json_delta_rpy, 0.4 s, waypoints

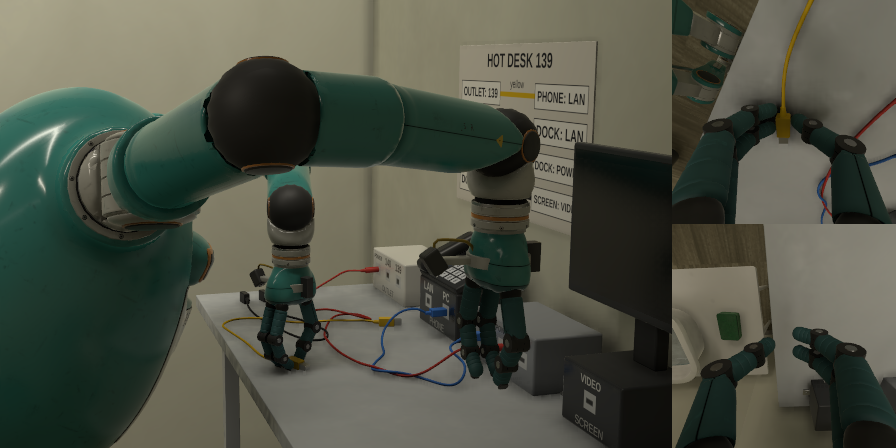R 416 -418 154, -1 0 -100, -2 100 0, 19, tips 0 -18 145, 12 17 147, -12 17 147. L 327 108 16, 0 0 -100, 86 50 0, 15, tips 0 16 145, 12 -16 146, -12 -16 146. Base. Camera -21 -1316 471, 28 95 -17, 96 -28 0

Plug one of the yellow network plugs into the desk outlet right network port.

{"right": {"position": {"x": 0.1, "y": 0.0, "z": -0.1}, "thumb": {"thumb_x": 0.0, "thumb_y": -0.4, "thumb_z": 0.1}, "index": {"index_x": 0.0, "index_y": 0.2, "index_z": 0.4}, "middle": {"middle_x": 0.0, "middle_y": 0.4, "middle_z": 0.1}}, "left": {"position": {"x": 0.0, "y": 0.1, "z": -0.7}, "grip": 0.22, "thumb": {"thumb_x": 0.0, "thumb_y": 7.4, "thumb_z": 1.3}, "index": {"index_x": 0.0, "index_y": -4.0, "index_z": 0.7}, "middle": {"middle_x": 0.0, "middle_y": -5.1, "middle_z": 1.0}}, "base": {"forward": 0.0, "left": -0.2, "turn_left": 0.0}}
